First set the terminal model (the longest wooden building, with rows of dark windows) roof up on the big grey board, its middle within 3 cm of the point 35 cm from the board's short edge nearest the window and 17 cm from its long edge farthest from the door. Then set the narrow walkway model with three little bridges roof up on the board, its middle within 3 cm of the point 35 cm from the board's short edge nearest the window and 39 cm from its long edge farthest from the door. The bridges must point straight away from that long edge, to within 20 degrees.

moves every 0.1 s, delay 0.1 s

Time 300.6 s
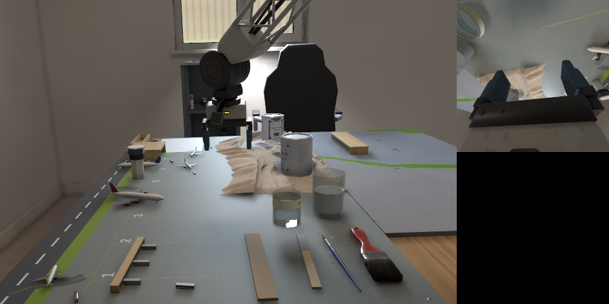C514 R494562498501599513400500502094e591420411

R468501453498500500500
R468500453e485497483
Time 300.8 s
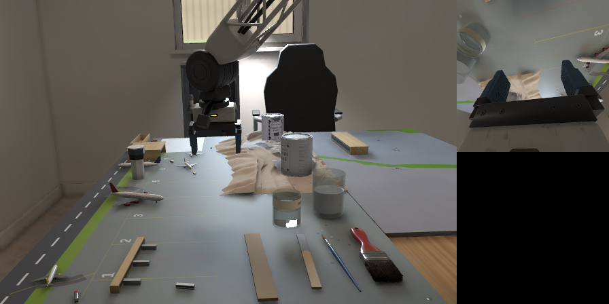C514 R487562488501599512400500502094e588420407

R468500454
R468500454499500500500
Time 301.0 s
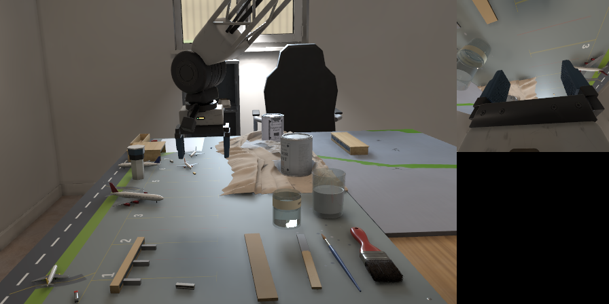C514 R478562475501599511400500502094e583419401

R468502454
R468504453498501501500
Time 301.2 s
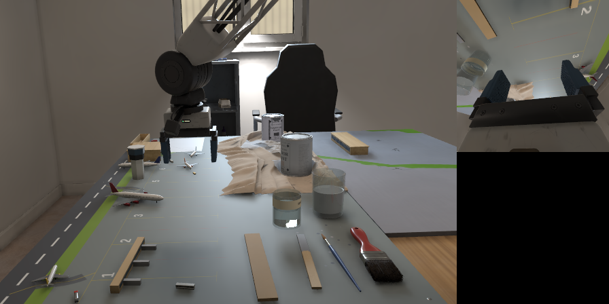C514 R472562466501599511400501502094e580420397

R468507454
R468510454
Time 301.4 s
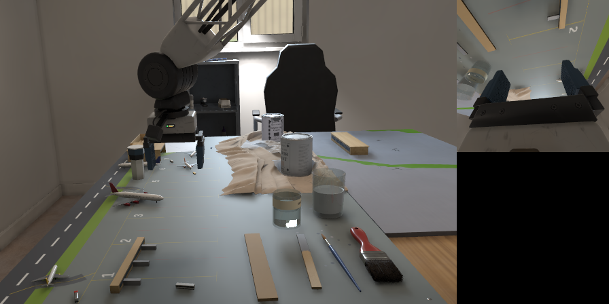C514 R465563456500600509400500503094e577421394

R470517456
R471523458
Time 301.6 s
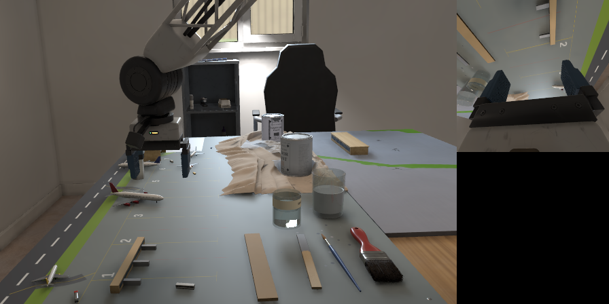C514 R458565446500600509400500503094e572423391

R474532463
R478539468
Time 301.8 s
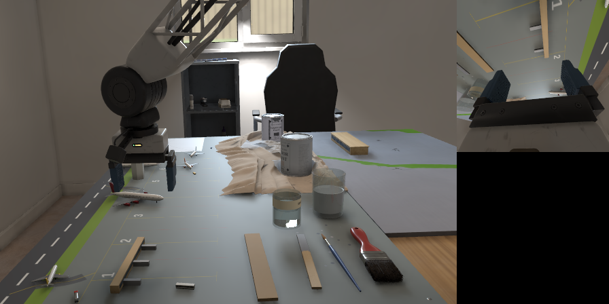C514 R452571437500600509400500503094e566427388

R484545476
R489548484
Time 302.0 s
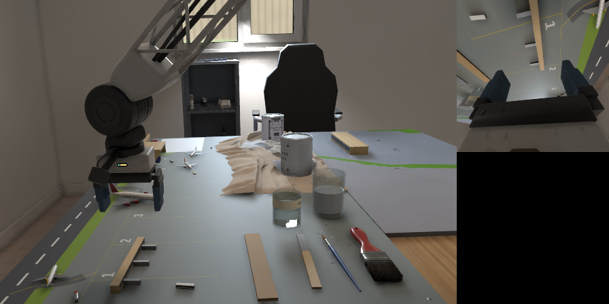C514 R448577432500600509400500503094e563429388

R493542491
R497530496
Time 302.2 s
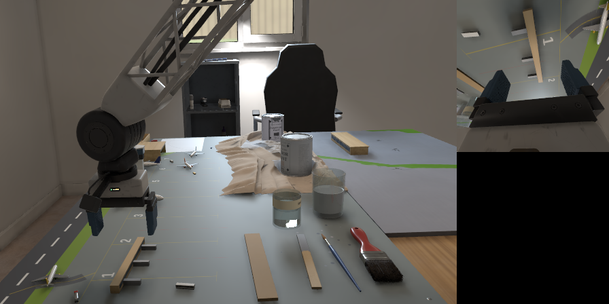C514 R445590428500600509400500503094e555437388

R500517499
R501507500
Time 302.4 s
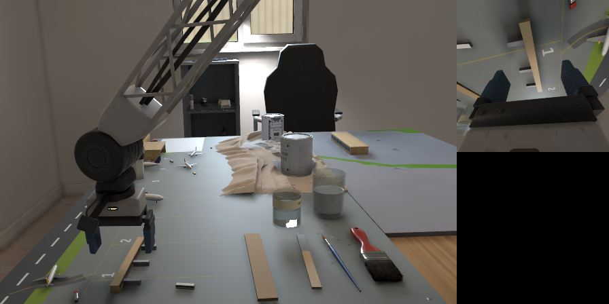C514 R445595428500600509400500503094e553439388

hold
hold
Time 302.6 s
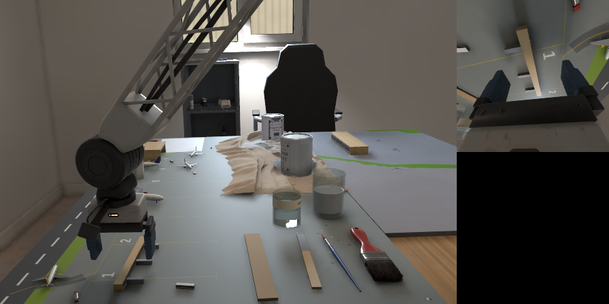C514 R445596428500600509400500503094e553439388

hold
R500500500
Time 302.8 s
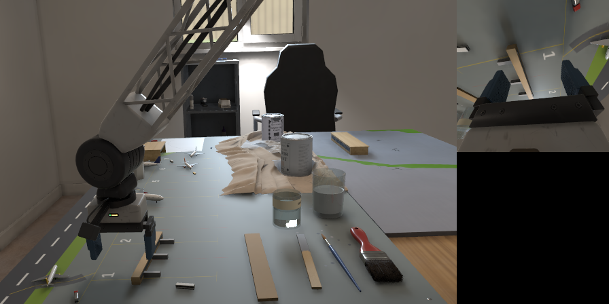C514 R445596428500600509400500503094e553439388

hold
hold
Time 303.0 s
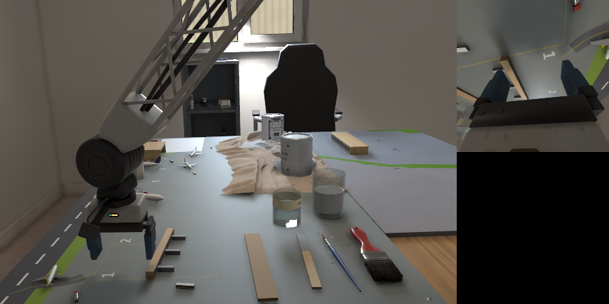C514 R445596428500600509400500503094e553439388

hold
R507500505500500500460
